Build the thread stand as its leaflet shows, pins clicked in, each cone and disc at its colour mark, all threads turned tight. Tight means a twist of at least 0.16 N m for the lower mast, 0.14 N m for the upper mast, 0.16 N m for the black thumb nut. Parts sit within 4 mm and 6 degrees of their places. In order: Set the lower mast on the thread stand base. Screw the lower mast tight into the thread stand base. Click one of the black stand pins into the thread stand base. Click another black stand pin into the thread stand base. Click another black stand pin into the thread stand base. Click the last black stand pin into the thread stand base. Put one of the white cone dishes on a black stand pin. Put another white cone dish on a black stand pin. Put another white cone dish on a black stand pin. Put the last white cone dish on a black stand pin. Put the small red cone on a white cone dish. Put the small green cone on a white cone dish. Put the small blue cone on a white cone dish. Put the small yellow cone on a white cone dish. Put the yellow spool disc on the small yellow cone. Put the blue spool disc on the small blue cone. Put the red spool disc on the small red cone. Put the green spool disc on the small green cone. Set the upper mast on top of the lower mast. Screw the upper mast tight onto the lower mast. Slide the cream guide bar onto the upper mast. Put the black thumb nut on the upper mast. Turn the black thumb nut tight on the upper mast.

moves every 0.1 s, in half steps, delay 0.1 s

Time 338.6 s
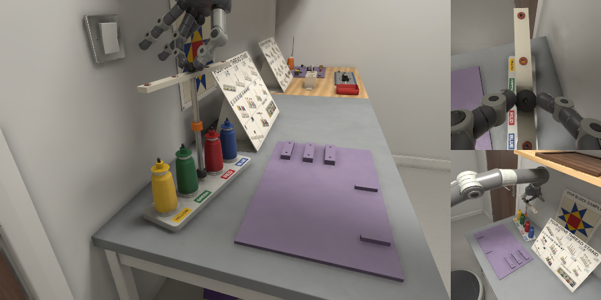C526 R482519406469586459421501562024t500476678i530626656m500523679r470626655e590464390

R502500496502554501500
R502500494500566500500
R502500494500572500500
R502500494502572501500
R500500494502570501500
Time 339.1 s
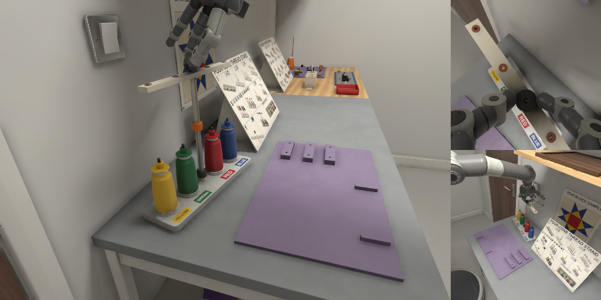C526 R483519405452586483469501595024t500476678i530626655m500523679r470626655e606443384

R500500496502566501500
R500502496502562501500
R500502496501562498500
R498502495501562498500
R497502497503562499500
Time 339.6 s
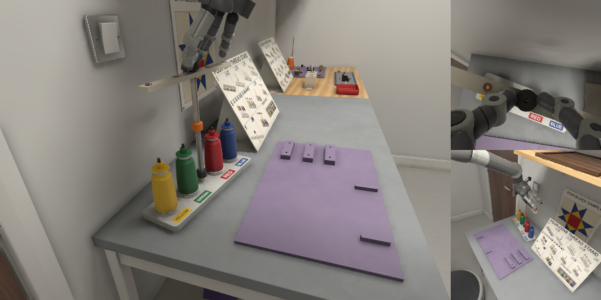C526 R483519404451586514530501595024t500476678i530626655m500524679r470626655e606431364

R497500497503566499500
R495500496503568499500
R495502496503572499500
R495500496503576499500e438536452
R494500498501580498500
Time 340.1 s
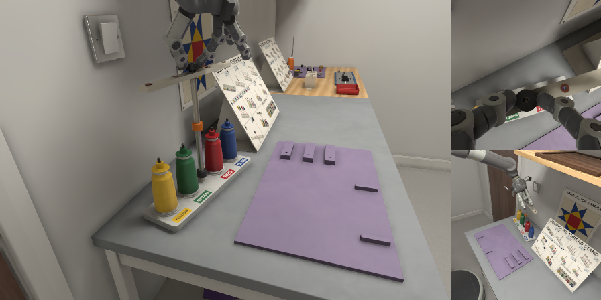C526 R482519403470586541581501558024t500476678i530626655m500523679r470626655e595432345

R494502500501582498500
R494502500503576499500
R494500500503564499500
R496500500501556498500
R497502501501540498500
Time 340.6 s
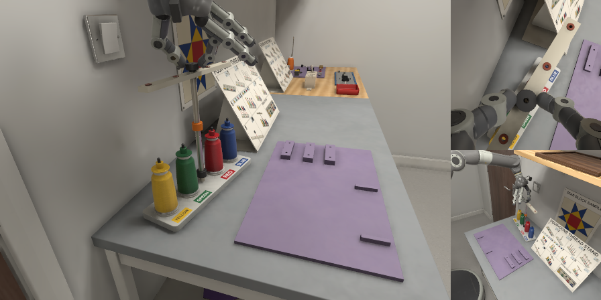C526 R481519403503586551600501492024t500476678i530626655m500523679r470626655e575450338

R498502499501518498500
hold
hold
hold
Rt500502500m500498500
R502500501500498500500t500499500m500501500
